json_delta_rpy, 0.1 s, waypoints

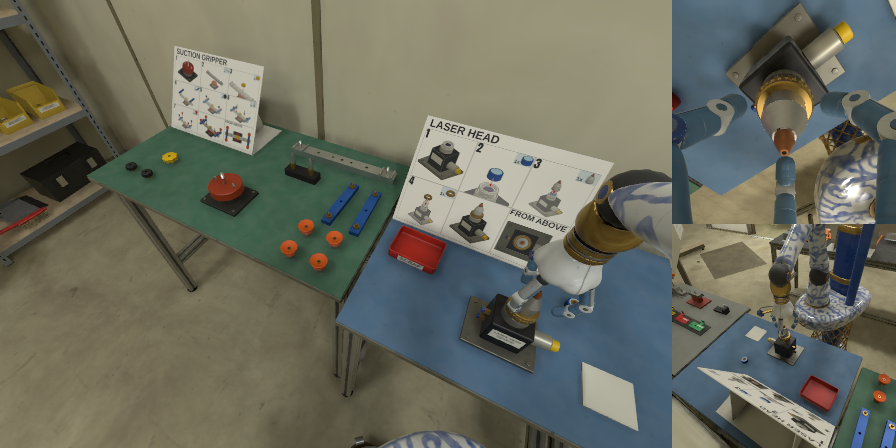R 440 164 163, 0 0 -100, -76 -65 0, 65, tips 0 -40 146, 36 19 146, -34 22 147. Base. Camera -8 210 668, 44 50 -75, 75 -66 0

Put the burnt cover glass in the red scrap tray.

{"arm": {"position": {"x": 16.1, "y": -7.4, "z": 33.8}, "rotation": {"roll": 0.0, "pitch": 0.2, "yaw": -0.4}, "thumb": {"thumb_x": 0.0, "thumb_y": 0.0, "thumb_z": 0.3}, "index": {"index_x": 0.2, "index_y": 1.4, "index_z": 0.0}, "middle": {"middle_x": -1.2, "middle_y": -0.9, "middle_z": -0.5}}, "base": {"forward": 0.3, "left": 0.6, "turn_left": 0.0}}
